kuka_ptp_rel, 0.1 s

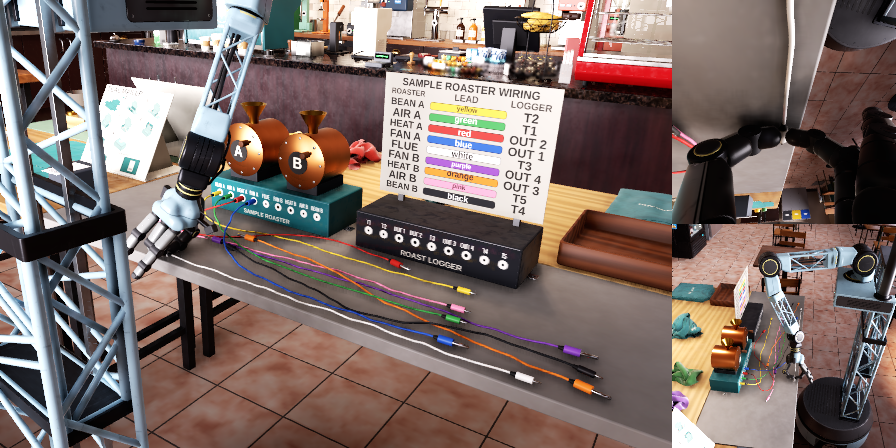R joints -18 89 8 117 -33 -31 -138, 327 279 8, -12 40 -91, -99 -12 8, 4, tips 0 -16 158, 30 108 170, 0 12 160, -30 104 172. Torso joints 820. Base. Camera -430 -819 586, 73 58 -36, 62 -78 3

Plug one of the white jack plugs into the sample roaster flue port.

PTP_REL {A1 -0.05, A2 -0.44, A3 0.00, A4 0.46, A5 0.07, A6 -0.05, A7 0.03}
GRIP(0.0)
SET_thumb({thumb_x 0.0, thumb_y 3.1, thumb_z -1.0})
SET_index({index_x 0.0, index_y 2.2, index_z -1.3})
SET_middle({middle_x 0.0, middle_y -4.0, middle_z -3.0})
SET_ring({ring_x 0.0, ring_y -1.4, ring_z -0.4})
